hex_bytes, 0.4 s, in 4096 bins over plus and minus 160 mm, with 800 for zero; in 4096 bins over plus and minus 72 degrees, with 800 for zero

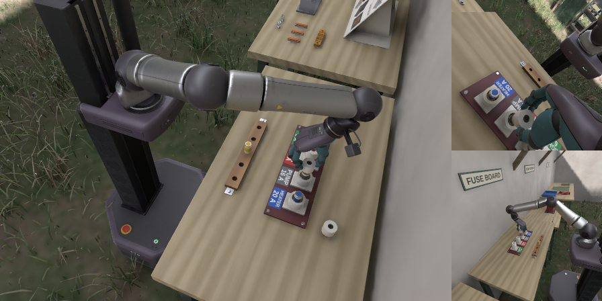R 231 747 529, 16 99 -2, -98 16 13, 30, tips 14 24 124, 24 69 125, 6 69 125, -10 43 56, -22 41 51. Base. Camera 848, 0 79 61, 100 0 0

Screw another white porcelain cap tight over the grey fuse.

80281387D800800800D8081280F7F6800800800800800800800800800800800800800800800
